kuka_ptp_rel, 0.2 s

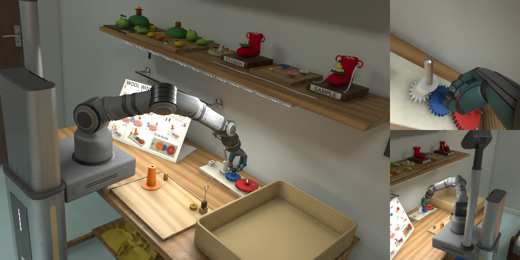R joints 66 63 46 80 -61 29 27, 534 -293 72, -9 10 -99, 90 -42 -12, 15, tips 13 26 105, 20 54 105, 6 53 105. Torso joints 576. Base. Camera -587 -1003 811, 70 59 -41, 67 -73 10

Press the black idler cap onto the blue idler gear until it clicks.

PTP_REL {A1 -0.20, A2 0.42, A3 -0.61, A4 0.00, A5 -0.30, A6 -0.68, A7 0.25}
GRIP(0.5)
